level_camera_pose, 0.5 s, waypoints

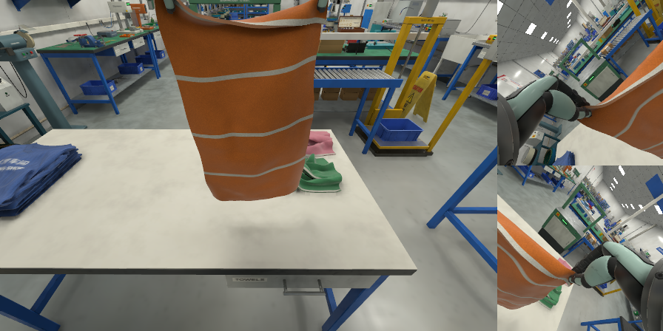R 102 0 378, 0 99 17, 0 -17 99, 1, tips 12 28 105, 16 42 105, 7 42 107. L -110 0 376, 0 95 32, 0 32 -95, 0, tips 13 -29 106, 18 -41 105, 3 -42 105. Base. Head 0 29. Camera 1332, 0 63 78, 100 0 0
R526500345500599517500483599001t500500500i500500500m500500500 L473500344500595532500532405000t500500500i500500500m500500500 B500500500 E500500

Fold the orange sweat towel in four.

R525500344500599517500483599000t502524491i500488495m498491495 L472500344t503475490i498514494m500505497 B498655500
